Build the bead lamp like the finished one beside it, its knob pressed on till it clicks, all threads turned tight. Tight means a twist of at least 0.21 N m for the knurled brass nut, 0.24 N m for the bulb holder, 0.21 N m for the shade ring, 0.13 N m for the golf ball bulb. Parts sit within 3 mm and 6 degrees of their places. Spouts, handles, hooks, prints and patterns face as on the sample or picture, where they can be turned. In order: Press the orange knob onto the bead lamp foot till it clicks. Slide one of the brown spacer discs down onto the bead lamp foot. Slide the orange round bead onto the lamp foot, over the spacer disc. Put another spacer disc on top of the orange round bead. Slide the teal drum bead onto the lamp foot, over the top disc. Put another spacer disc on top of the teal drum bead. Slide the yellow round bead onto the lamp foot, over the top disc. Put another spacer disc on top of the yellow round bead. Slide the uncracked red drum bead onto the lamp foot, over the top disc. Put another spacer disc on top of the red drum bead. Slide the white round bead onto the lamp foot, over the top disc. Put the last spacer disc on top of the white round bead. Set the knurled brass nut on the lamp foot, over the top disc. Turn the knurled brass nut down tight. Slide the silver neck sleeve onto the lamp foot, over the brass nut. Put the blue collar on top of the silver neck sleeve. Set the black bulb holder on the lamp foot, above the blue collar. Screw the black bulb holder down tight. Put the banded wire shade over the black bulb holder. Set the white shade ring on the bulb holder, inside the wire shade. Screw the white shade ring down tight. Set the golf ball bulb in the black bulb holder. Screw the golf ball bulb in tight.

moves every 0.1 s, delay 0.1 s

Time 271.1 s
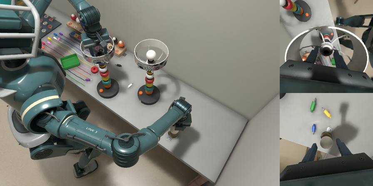C558 R538741350501600500600499499064e485664299 L450683416501600501409501458050e403628475

L500500500500443500500
L500500500500444499500
L500500500500444499500e489481488
L500500499500443500500
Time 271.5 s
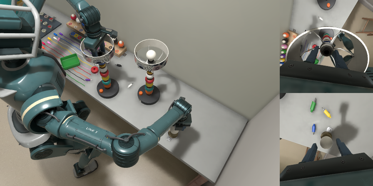C558 R538741350501600500600499499064e485664299 L450684416501600500469501405050e399621471

L500500499500443500500
L500500500500444500500e489482483
L500500500500444500500
L500500500500443500500
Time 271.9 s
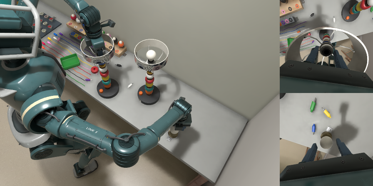C558 R538741350501600500600499499064e485664299 L450684416500600501539500408050e395613465

L500500500500443500500
L500500500500443500500
L500500500500444500500e492489483
L501500500500443500500e496495492
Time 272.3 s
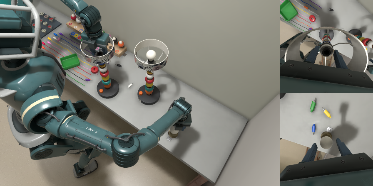C558 R538741350501600500600499499064e485664299 L450684416500600501597500476050e391607456

L501500500500445500500
L500500500500452500500
L499499499500463500500
L500500500500479500500
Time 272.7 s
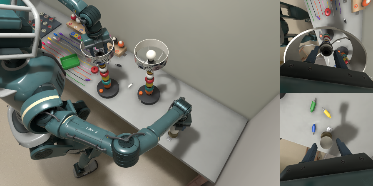C558 R538741350501600500600499499064e485664299 L451683416501600500588499548050e388604451

hold
hold
L500500500500501500480
hold
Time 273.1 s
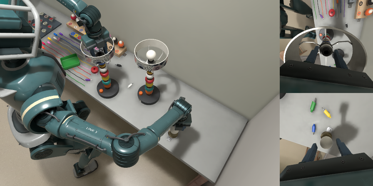C558 R538741350501600500600499499064e485664299 L451683416501600500581499558049e387602448

hold
L500500500
hold
hold
L500500500500513500500
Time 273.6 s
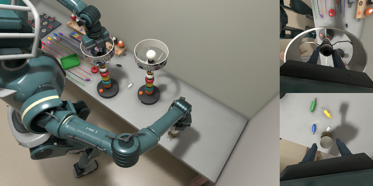C558 R538741350501600500600499499064e485664299 L451683416501600500582499557040e387602448

L500500500500527500500
L500500500500541500500
L500500500500549500500
L500500500500553500500
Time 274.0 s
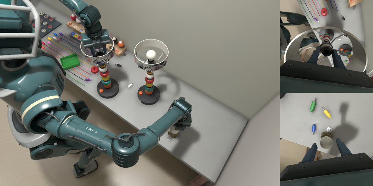C558 R538741350501600500600499499064e485664299 L451683416501600500599499517040e389605453

L500500500500554500500
L500500500500555500500
L500500500500555500500
L500500500500554500500
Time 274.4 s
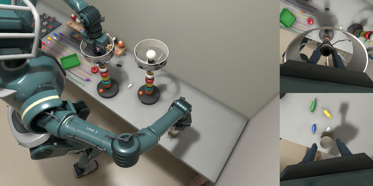C558 R538741350501600500600499499064e485664299 L451684416500600500587500451040e394611463

L500500500500554500500
L500500500500554500500
L501500500500555500500e509516512
L501500500500555500500
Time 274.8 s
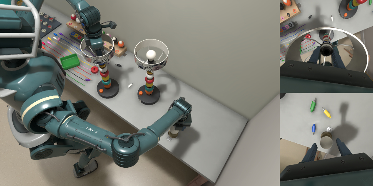C558 R538741350501600500600499499064e485664299 L450684416500600500517500402040e398619470

L501500500500554500500
L501500500500555500500
L500500500500555500500e508515508
L500500500500554500500
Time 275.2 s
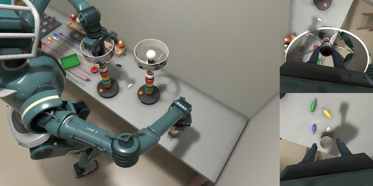C558 R538741350501600500600499499064e485664299 L450684416500600500442500418040e402627474

L500500500500554500500
L500500500500555500500
L500500500500555500500e507514504
L500500500500554500500
